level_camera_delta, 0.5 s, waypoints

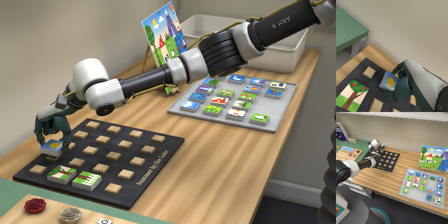R -269 634 1162, 0 100 0, -93 0 37, 29, tips 15 16 124, 15 77 125, 6 45 63, -10 43 56, -22 42 51. Base. Camera 686, 1 42 91, 100 -3 0

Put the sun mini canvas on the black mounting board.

R497524500500499500485t500502500i500498500m500500501r500500500l500499501 B500500500
